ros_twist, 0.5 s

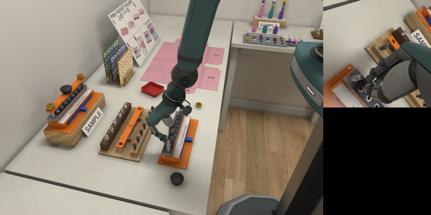R 505 19 878, -28 -1 -96, 96 1 -28, 4, tips 16 31 124, 24 50 125, 7 50 125. Base. Camera 469 657 1486, 6 -79 -60, -100 -8 0

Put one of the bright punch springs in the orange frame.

twist: {linear: {x: -0.016, y: 0.004, z: -0.002}, angular: {x: -0.01, y: 0.04, z: 0.00}}
gripper: {position: 0.000}
thumb: {thumb_x: 0.000, thumb_y: 0.000, thumb_z: 0.000}
index: {index_x: 0.000, index_y: 0.000, index_z: 0.000}
middle: {middle_x: 0.000, middle_y: 0.000, middle_z: 0.000}
cmd_vel: {linear: {x: 0.000, y: 0.000}, angular: {z: 0.000}}
